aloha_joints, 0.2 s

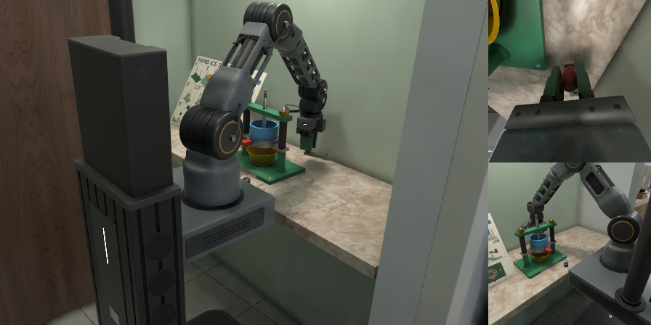R joints -12 36 99 0 44 83, 526 97 70, 0 0 -100, 95 32 0, 24. Torso joints 460. Base. Camera -517 -776 591, 60 69 -40, 76 -65 2
[-0.206, 0.635, 1.735, -0.002, 0.767, 1.449, 0.25, 0.460, 0.000, 0.000, 0.000]

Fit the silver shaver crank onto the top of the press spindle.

[-0.210, 0.588, 1.747, -0.001, 0.801, 1.296, 0.00, 0.460, 0.000, 0.000, 0.000]
